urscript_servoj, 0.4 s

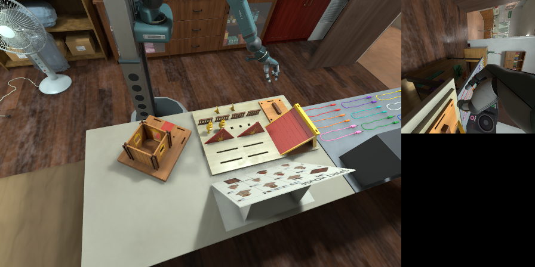R joints 22 59 84 -17 -57, 723 -284 908, 23 -63 -74, 94 34 0, 19, tips 15 23 124, 15 70 125, 6 44 74. Torso joints 708. Base. Camera 168 -1073 1588, 12 54 -84, 99 -10 8
servoj([0.3777, 1.0264, 1.4745, -0.2932, -0.9872])
rq_move(206)
set_thumb([0.015, 0.023, 0.124])
set_index([0.015, 0.070, 0.125])
set_middle([0.006, 0.044, 0.074])
set_torso([0.708])
set_base([0.000, 0.000, 0.0000])

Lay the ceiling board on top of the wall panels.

servoj([0.4895, 1.1681, 1.1959, -0.1558, -0.9805])
rq_move(205)
set_middle([0.006, 0.044, 0.073])
set_base([0.000, 0.000, 0.0004])
